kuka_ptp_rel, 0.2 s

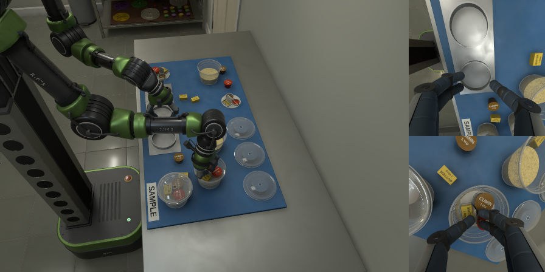R joints 9 16 75 -21 -107 -57, 550 -304 100, 17 18 -97, 70 67 25, 6, tips 0 -12 145, 12 11 146, -12 11 147. L joints -45 -2 100 -23 -65 -144, 415 -53 122, -1 1 -100, 98 -20 -1, 45, tips 0 31 145, 12 -30 146, -12 -31 147. Torso joints 821. Base. Camera 425 -848 985, 12 61 -78, 98 -17 2

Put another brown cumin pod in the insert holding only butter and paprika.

R: PTP_REL {A1 0.09, A2 -0.50, A3 3.26, A4 -1.96, A5 -1.08, A6 -3.98}
R: GRIP(6.6)
R: SET_thumb({thumb_x 0.0, thumb_y -0.9, thumb_z 0.0})
L: PTP_REL {A1 -2.22, A2 6.89, A3 -10.31, A4 2.13, A5 4.76, A6 -3.50}
L: GRIP(44.5)
